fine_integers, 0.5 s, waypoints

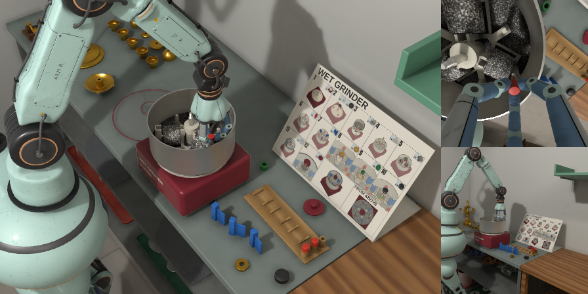R 390 -110 235, 1 -1 -100, -1 -100 1, 11, tips 0 -14 146, 11 7 146, -11 7 146. Base. Camera -258 -1009 1365, 41 55 -73, 80 -60 0
38990,-11022,23528,31349,-214,147,1095,0,-1400,14614,1118,687,14622,-1140,686,14608,0,0,0

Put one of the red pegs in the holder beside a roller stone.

38995,-11022,21750,31593,-209,159,787,0,578,13440,-1353,-796,12750,1255,-801,12822,3,-40,0
